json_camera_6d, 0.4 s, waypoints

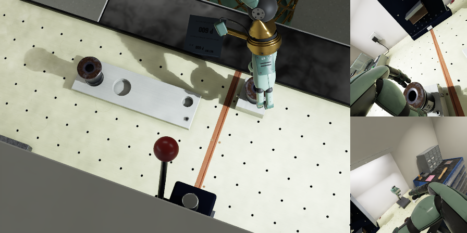R -47 -474 912, 18 98 8, -98 18 8, 81, tips 13 -10 103, 18 89 104, 3 90 105. L 173 -59 1154, 3 28 96, -20 -94 28, 58, tips 13 -4 105, 18 -75 105, 3 -74 105. Camera 1182, -3 -28 -96
{"right": {"position": [-0.047, -0.474, 0.912], "rotation": [-0.062, 0.094, -0.994, -0.981, 0.176, 0.078], "gripper": 0.081, "thumb": [0.013, -0.010, 0.103], "index": [0.018, 0.089, 0.104], "middle": [0.003, 0.090, 0.105]}, "left": {"position": [0.173, -0.059, 1.154], "rotation": [-0.978, 0.206, -0.027, -0.205, -0.939, 0.277], "gripper": 0.058, "thumb": [0.013, -0.004, 0.105], "index": [0.018, -0.075, 0.105], "middle": [0.003, -0.074, 0.105]}}

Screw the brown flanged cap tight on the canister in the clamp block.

{"right": {"position": [-0.046, -0.474, 0.912], "rotation": [-0.063, 0.095, -0.993, -0.981, 0.176, 0.079], "gripper": 0.081, "thumb": [0.013, -0.010, 0.103], "index": [0.018, 0.089, 0.104], "middle": [0.003, 0.090, 0.105]}, "left": {"position": [0.173, -0.059, 1.154], "rotation": [-0.978, 0.206, -0.028, -0.205, -0.939, 0.277], "gripper": 0.049, "thumb": [0.013, -0.008, 0.105], "index": [0.018, -0.070, 0.105], "middle": [0.003, -0.069, 0.105]}}
